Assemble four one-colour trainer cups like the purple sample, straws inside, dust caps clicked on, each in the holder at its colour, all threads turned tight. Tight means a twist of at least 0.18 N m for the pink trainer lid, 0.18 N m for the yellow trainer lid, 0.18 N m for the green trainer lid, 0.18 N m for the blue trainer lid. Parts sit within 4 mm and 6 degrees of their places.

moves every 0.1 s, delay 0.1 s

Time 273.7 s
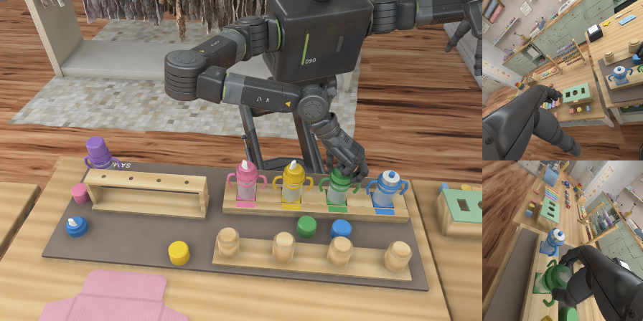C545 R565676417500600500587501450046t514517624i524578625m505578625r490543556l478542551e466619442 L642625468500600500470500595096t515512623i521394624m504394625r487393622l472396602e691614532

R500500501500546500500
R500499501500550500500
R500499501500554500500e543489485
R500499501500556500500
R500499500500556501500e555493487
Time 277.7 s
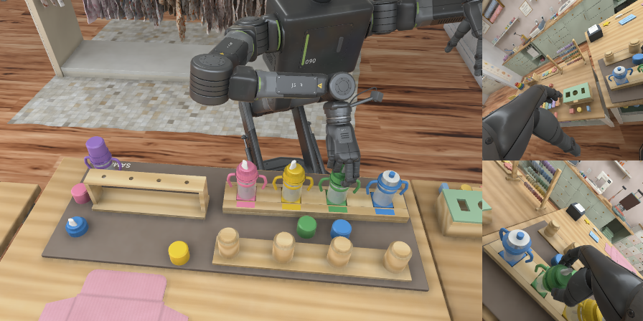C545 R565677417501600500497500400046t515517624i524577625m507578625r490542556l478542551e487617434 L642625468500600500470500595096t515512623i521394624m504394625r487393622l472396602e691614532

R500499501500539501500t501511498i499494499m500494499e540495494
R499499501500522501500t500499500i499500500m499500500r500500501l500499501
R499499501500495501500t500499500i500501500m500501500e499492502
R498500501501469500500t500499500i500502500m500502500
R498499501501454500500t500499500i500502500m500502500
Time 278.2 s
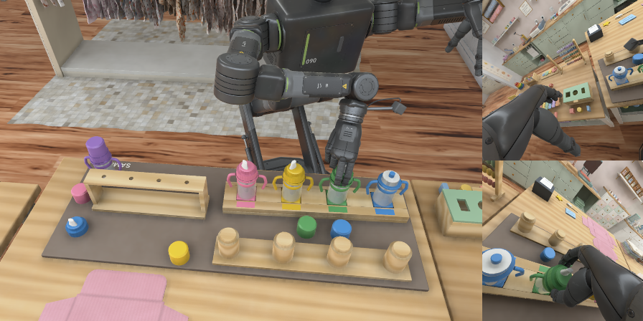C545 R565677417500600500473500404050t515514624i524579625m506580625r490542557l478541552e496615433 L643625468500600500470500595096t515512623i521394624m504394625r487393622l472396602e691614532

R497500501500450500500t500497500i500504500m500504500
R499499501500448500500t500494500i500506500m500504500r500498503l501499503e454507513
R499499501500448500500t500496500i500504500m500502500r500497504
R499499501500449499500t500499500i500500499m500499500r500499506e463507515
R499497500500453499500i500498500m500499500l501498503
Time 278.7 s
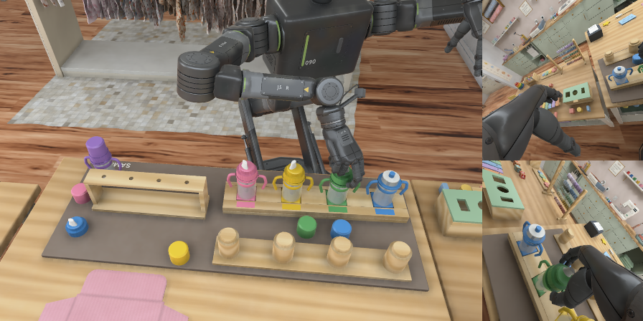C545 R565677417499600500564501423060t515509624i524584625m506584625r490539561l479540555e471618439 L642624468500600500470500595096t515512623i521394624m504394625r487393622l472396602e691614532

R499498501500456499500t500501500r500500502
R500499501500458499500r500500502l500499502
R500499499500459499500l500500502
R500499499501459499500e502523496
R500498500501458499500r500501501
